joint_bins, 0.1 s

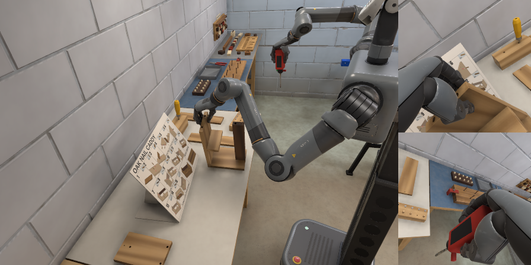R joints 78 116 -65 123 -94 68 -128, 470 -335 372, 0 -1 -100, 94 -34 0, 33, tips 2 23 121, 26 69 124, 6 76 126, -15 75 121. L joints 30 29 -16 113 17 -94 46, 624 205 276, 10 -11 -99, -97 -22 -8, 9, tips 16 -33 123, 25 -59 125, 6 -58 124, -13 -57 121. Torso joints 760. Base. Camera 92 1047 892, 46 -68 -57, -85 -51 -8

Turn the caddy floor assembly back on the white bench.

128 128 128 128 128 128 128 49 128 128 128 128 128 128 128 128 128 128 128 128 139 125 116 119 122 121 130 0 128 128 128 128 128 128 128 128 128 128 128 128 128 128 128 128
